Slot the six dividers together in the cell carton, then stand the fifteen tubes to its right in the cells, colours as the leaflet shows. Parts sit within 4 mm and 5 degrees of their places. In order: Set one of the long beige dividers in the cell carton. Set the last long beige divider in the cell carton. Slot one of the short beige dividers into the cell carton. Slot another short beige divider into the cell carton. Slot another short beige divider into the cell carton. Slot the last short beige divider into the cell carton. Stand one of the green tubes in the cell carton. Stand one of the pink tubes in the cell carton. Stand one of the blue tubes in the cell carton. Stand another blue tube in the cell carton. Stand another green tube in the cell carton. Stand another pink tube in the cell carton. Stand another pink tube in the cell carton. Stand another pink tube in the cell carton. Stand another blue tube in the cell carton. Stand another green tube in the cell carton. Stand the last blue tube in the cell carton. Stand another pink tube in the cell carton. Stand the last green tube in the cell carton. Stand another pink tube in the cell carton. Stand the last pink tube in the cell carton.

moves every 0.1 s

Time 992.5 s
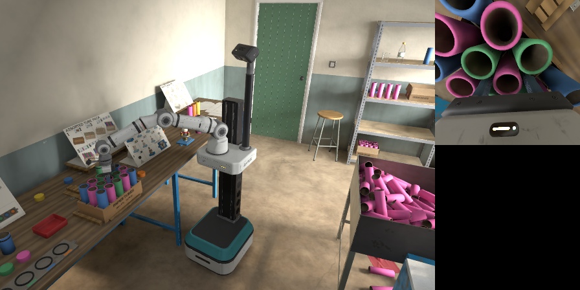C526 R345729590500600500463500593066e422644635

hold
hold
R500492501
R501483501
R501469502
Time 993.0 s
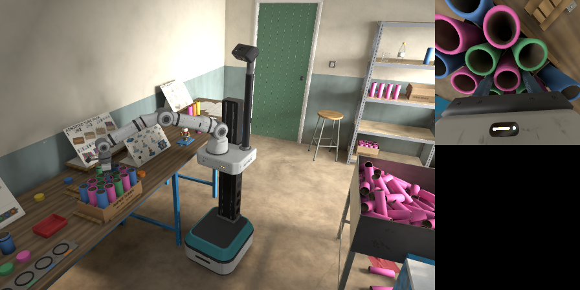C526 R345726590500600500463500593066e422642635

R502461504500500500510
R505465513
R510476524
R516486539
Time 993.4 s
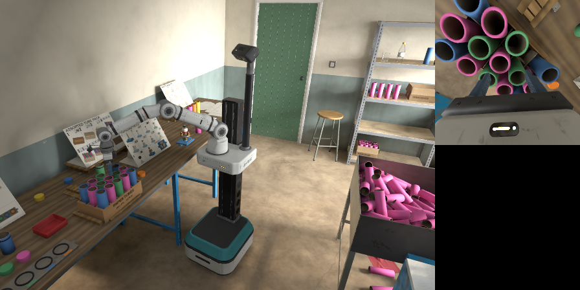C526 R348711597500600500463500593076e426631639

R522494552
R525498561
R526498563
R526498563
